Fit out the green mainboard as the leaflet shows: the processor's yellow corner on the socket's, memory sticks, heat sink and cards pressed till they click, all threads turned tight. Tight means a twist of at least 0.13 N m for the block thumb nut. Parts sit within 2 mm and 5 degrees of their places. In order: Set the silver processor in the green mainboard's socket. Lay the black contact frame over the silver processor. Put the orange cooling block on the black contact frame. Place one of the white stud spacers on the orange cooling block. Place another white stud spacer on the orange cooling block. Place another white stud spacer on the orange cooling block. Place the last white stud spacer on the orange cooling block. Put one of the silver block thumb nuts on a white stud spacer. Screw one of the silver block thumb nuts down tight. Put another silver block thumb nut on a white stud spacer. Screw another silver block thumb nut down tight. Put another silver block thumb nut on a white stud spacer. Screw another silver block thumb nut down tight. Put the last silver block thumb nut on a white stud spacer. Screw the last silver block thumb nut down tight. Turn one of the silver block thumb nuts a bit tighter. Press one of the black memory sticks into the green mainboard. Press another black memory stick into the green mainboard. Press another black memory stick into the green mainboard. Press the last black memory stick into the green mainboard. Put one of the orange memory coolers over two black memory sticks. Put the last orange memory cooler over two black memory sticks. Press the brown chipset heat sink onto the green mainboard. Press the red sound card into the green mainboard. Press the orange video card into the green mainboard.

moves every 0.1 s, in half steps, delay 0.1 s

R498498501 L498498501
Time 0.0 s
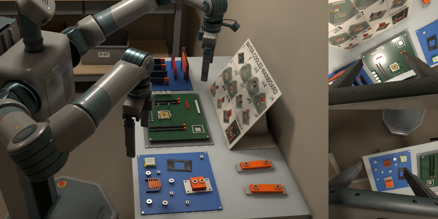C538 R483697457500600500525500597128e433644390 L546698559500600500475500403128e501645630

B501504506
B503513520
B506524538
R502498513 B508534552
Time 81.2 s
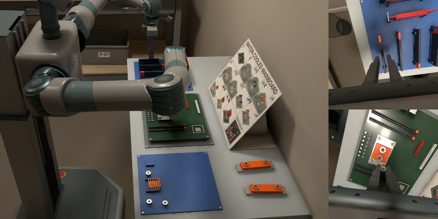C538 R512742546500600500597500524017e502658464 L490741661500600500509500400023e429679721

R498498501500636500500e495474507
R498498501502638499500
R498498501501638497500
R498498501499638498500e493470513
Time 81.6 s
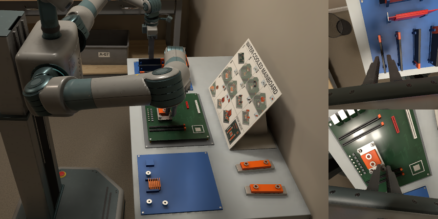C538 R512742546499600500583500444017e501652465 L490741661500600500509500400023e429679721

R500498500500636500500
R500498500500636500500
R500498500499636498500e491466513
R500498500499636498500
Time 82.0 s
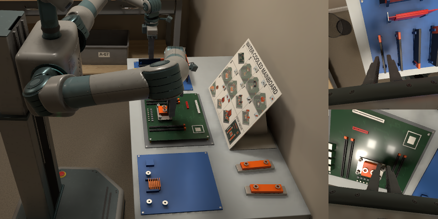C538 R512742546499600500515500401017e500648466 L489741661500600500509500400023e429679721

R499498498499636498500
R499498498499636498500e487460522
R499498498500638500500
R499498498500630500500
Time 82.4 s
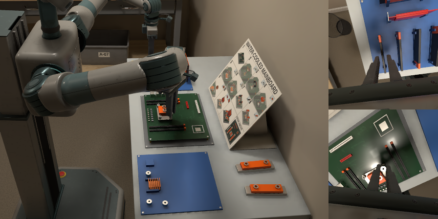C538 R512742546500600500437500422017e498641469 L490742661500600500509500400023e429679721

R499498498500592500500
hold
hold
hold
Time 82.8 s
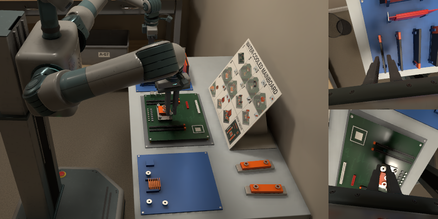C538 R512742547500600500404500472017e496636472 L489741661500600500509500400023e429679721

hold
R499498498500454500510
R499498498500408500504e512526489
R499498498500374500500
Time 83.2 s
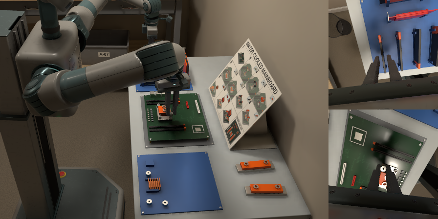C538 R512742547500600500406500467023e496636472 L490741661500600500509500400023e429679721

R498498496500366500500
R496500497500364500500
R497498499500364500500
R497500499500364500500e512536487
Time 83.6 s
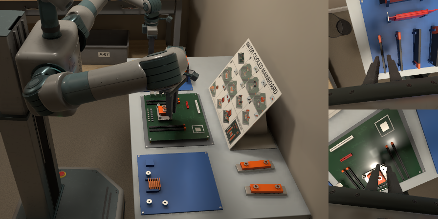C538 R512742546499600500457500410021e499643468 L490741661500600500509500400023e429679721

R499498498502364499500
R499498498502364499500
R496498497500362500500e509532491
R496500497500362500500
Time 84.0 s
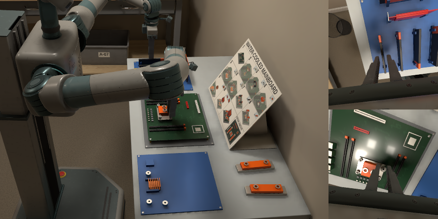C538 R512742547500600500537500407021e500649466 L490742661500600500509500400023e429679721

R497500499500364500500
R499498498500364500500e509530495
R499498498500364500500
R499498498500364500500
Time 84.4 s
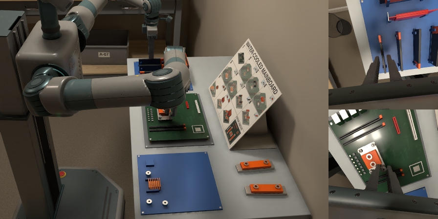C538 R512742547500600500594500465021e502655465 L490741661500600500509500400023e429679721

R496500497500364500500e506526495
R496500497500364500500
R499498498500362500500
R497498499501362502500e505524497
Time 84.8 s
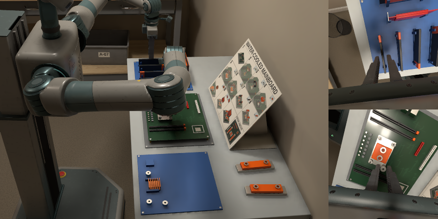C538 R512742546500600500589500545021e503659463 L490741661500600500509500400023e429679721

R499498498501364502500
R497498499500364500500
R497500499500364500500e505522502
R499498498500364500500
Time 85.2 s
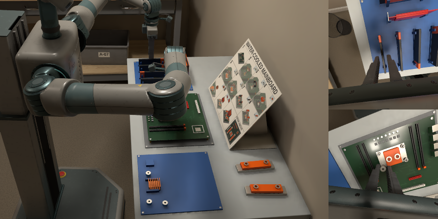C538 R512742546500600500527500596021e504663463 L490741661500600500509500400023e429679721

R499498498500364500500
R498500496500364500500e504520498
R497500499500362500500
R496498497500362500500
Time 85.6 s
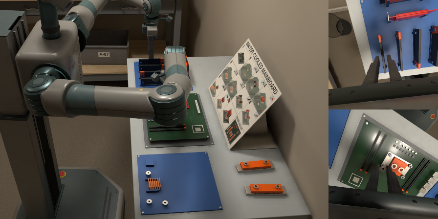C538 R512742547500600500447500585021e504667462 L490742661500600500509500400023e429679721

R497498499500370500500
R499498498502410499500e501510497
hold
R498498496500486500500
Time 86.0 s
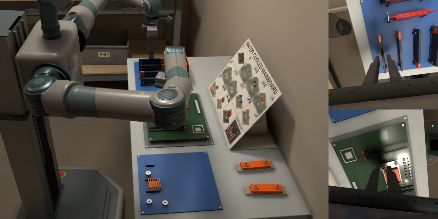C538 R512742547500600500403500525021e505670462 L490741661500600500509500400023e429679721

hold
hold
hold
R499500498499546498491
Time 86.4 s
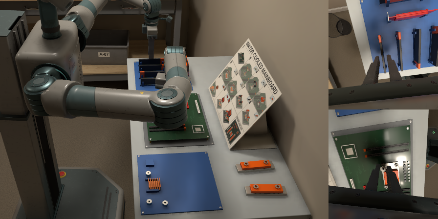C538 R512742546500600500402500519021e505669462 L490742661500600500509500400023e429679721

R497500499499592498500
R497498499500626500500
R497498499502634499500e497482504
R499498498502636499500
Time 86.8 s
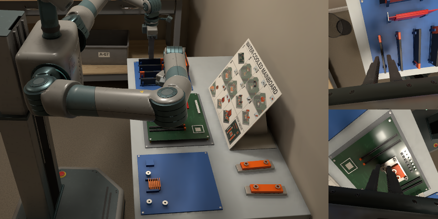C538 R512742546500600499425500566021e505668462 L490742661500600500509500400023e429679721

R499498498500636500500
R497498499500638500500e497482504
R497498499500638500500
R497498499500638500494
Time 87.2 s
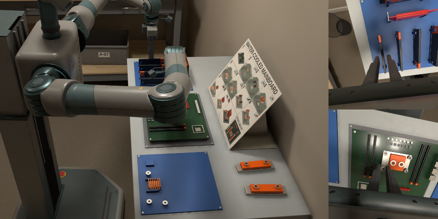C538 R512742546500600500498500600016e504665463 L490742661500600500509500400023e429679721

R497498499500636500500e496478502
R497498499500636500500
R497498499500636500500
R497498499500636500500e496478506
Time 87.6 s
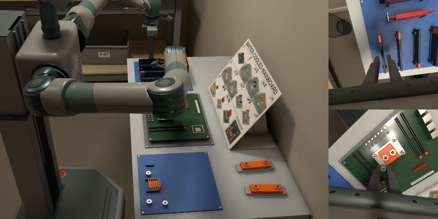C538 R512742546500600500573501569016e503661463 L490741661500600500509500400023e429679721

R497498499500636500500
R497498499499636498500
R497498499499638498500e495474507
R497498499500638500500
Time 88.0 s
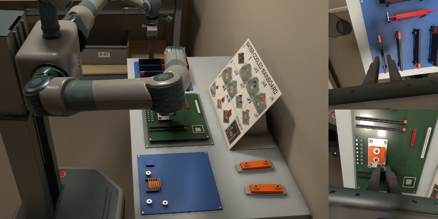C538 R512742546500600500600500493016e502657464 L490741661500600500509500400023e429679721

R497498499502636499500
R497498499502636499500e493472513
R498498501500636500500
R498498501500638500500
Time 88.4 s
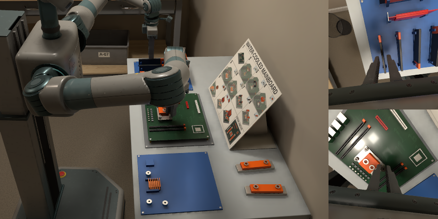C538 R512742546500600500562500422016e501652465 L490741661500600500509500400023e429679721

R498498501500636500500
R499498498499636498500e491466513
R499498498499636498500
R499498498499638498500
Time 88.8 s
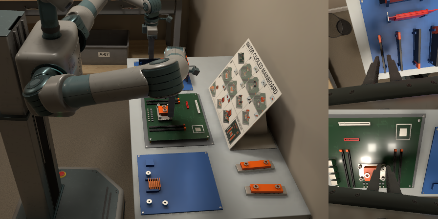C538 R512742546500600500484500401016e500647467 L490741661500600500509500400023e429679721

R499498498500638500500e488462522
R499498498500636500500
R499498498500628500500
R499498498500590500500
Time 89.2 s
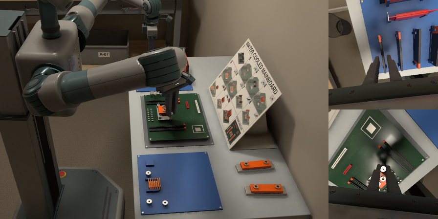C538 R512742546500600500416500445016e497640470 L489741661500600500509500400023e429679721

R499498498500548500500
hold
hold
hold
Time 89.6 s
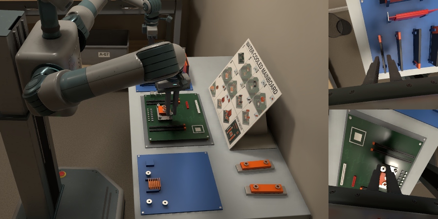C538 R512742546500600500404500473016e496636472 L490742661500600500509500400023e429679721

R499498498499452498510
R499498498499406498505
R497498499500374500500
R496498497500366500500e514540484
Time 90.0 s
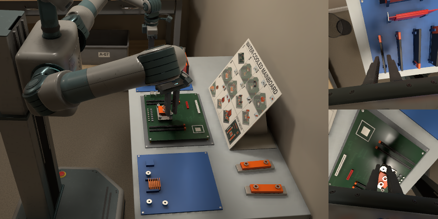C538 R512742547500600500418500443021e497638471 L490741661500600500509500400023e429679721

R498498496500364500500
R497500499500364500500
R497500499500364500500
R497500499500364500500e511534490
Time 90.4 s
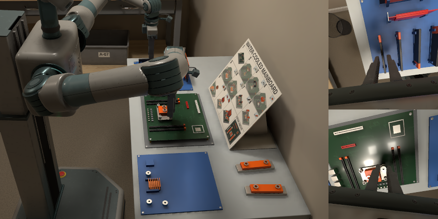C538 R512742547500600500486500401021e499645467 L490741661500600500509500400023e429679721

R498498496500364500500
R499498498500362500500
R497498499500362500500e509532491
R497500499500364500500
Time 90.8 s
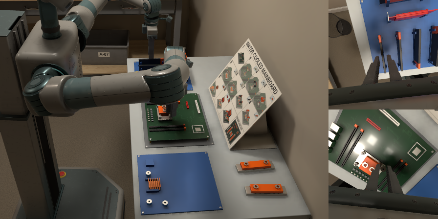C538 R512742546500600500564500423021e501651465 L490741661500600500509500400023e429679721

R499498498500364500500
R498500496500364500500e507528496
R498498496501364502500
R496498497501364502500
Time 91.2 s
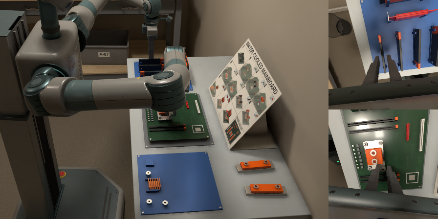C538 R512742546500600500600500495021e502656464 L490741661500600500509500400023e429679721

R497498499500364500500e506524499
R497500499500362500500
R499498498500362500500
R499498498500364500500e505524497
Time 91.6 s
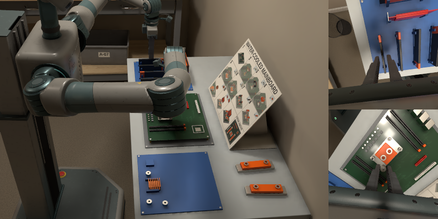C538 R512742546500600500571500571021e503660463 L490741661500600500509500400023e429679721

R499498498500364500500
R497500499500364500500
R497498499500364500500e504522500
R496500497500364500500
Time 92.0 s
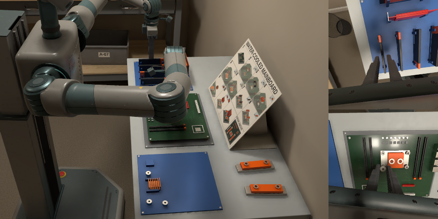C538 R512742547500600500496500600021e504665463 L490741661500600500509500400023e429679721

R499498498500364500500e503514501
R499498498500362500500
R499498498500362500500
R497500499500370500500
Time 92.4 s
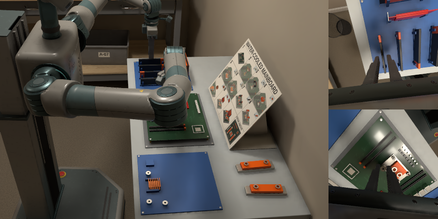C538 R512742546500600500423500564021e504668462 L490741661500600500509500400023e429679721

R499498498500410500500e502510499
R498498496500454500500
hold
hold
